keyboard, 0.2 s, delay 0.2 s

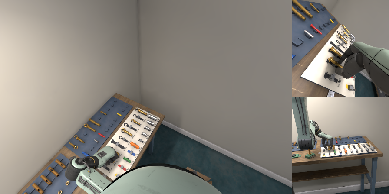R -211 873 258, 15 99 -4, 56 -5 83, 7, tips 19 37 148, 21 75 150, 8 52 87, -13 48 78. Base. Camera 910, 0 76 65, 100 0 0

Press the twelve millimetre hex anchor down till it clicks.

> a2 r17 s1 k1 q2
